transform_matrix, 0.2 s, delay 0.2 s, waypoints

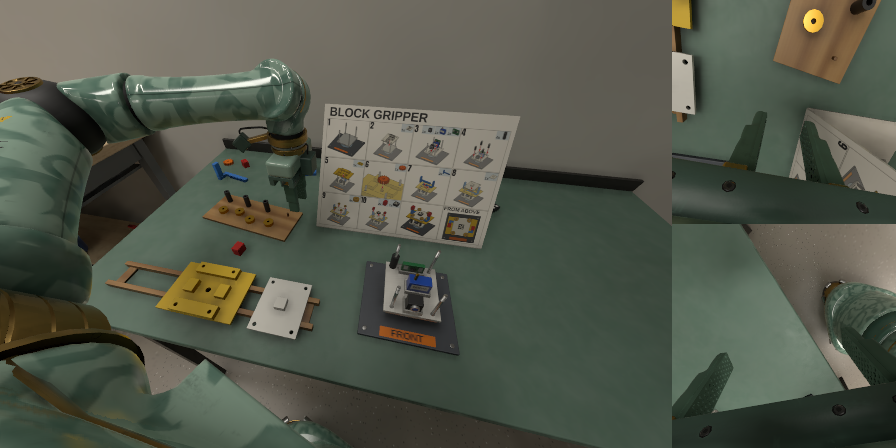R 387 -350 198, 1 0 -100, -100 5 -1, 110. L 481 296 128, 0 -1 -100, 97 25 0, 35. Base. Head 29 46. Camera 185 39 445, 61 33 -72, 48 -88 0
right matrix: -0.049 -0.999 0.006 0.387 -0.999 0.049 0.003 -0.350 -0.003 -0.006 -1.000 0.198; gripper: 0.110
left matrix: -0.252 0.968 -0.002 0.481 0.968 0.252 -0.010 0.296 -0.009 -0.004 -1.000 0.128; gripper: 0.035
base: 0.000 0.000 0.000
head: 0.499 0.799

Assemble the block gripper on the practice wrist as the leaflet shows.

right matrix: -0.048 -0.999 0.008 0.387 -0.999 0.048 -0.006 -0.350 0.006 -0.008 -1.000 0.198
left matrix: -0.298 0.955 -0.001 0.483 0.955 0.298 0.003 0.347 0.003 0.000 -1.000 0.121
head: 0.498 0.800
